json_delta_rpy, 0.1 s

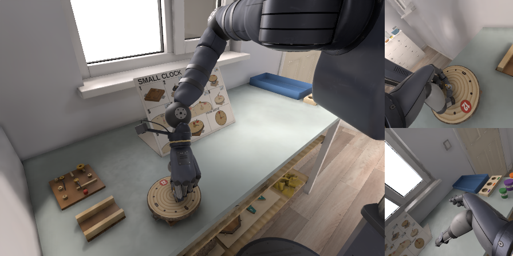R 435 -223 261, 36 88 -30, 92 -39 -3, 96, tips 15 -12 123, 21 106 124, 4 106 125, -13 107 122, -28 104 102. L 122 431 38, -2 14 -99, 99 17 0, 3, tips 17 -33 107, 18 -58 108, 6 -44 66, -10 -41 59, -22 -40 54. Base. Camera -274 444 497, 84 -13 -52, -15 -99 0

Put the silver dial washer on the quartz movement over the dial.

{"left": {"grip": 0.11, "thumb": {"thumb_x": -0.1, "thumb_y": 1.6, "thumb_z": 0.0}, "index": {"index_x": -1.0, "index_y": -1.7, "index_z": 0.6}}}
